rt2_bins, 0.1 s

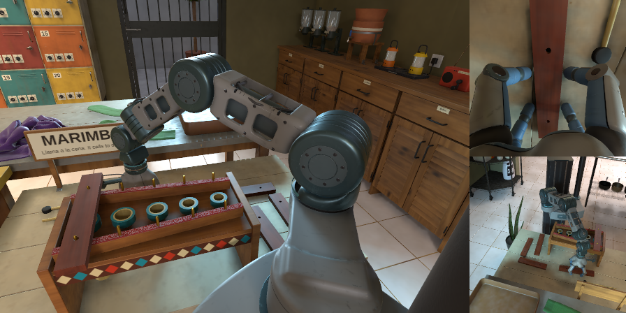R 616 33 737, 0 0 -100, 47 -88 0, 83, tips 0 -51 157, 51 0 158, 0 51 157, -51 0 157. Base. Camera -37 239 1302, 66 -57 -49, -64 -77 2

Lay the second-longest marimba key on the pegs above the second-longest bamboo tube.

0 128 128 128 128 128 128 156 128 133 128 123 128 128 128 124 128 132 128 128 128 128 128
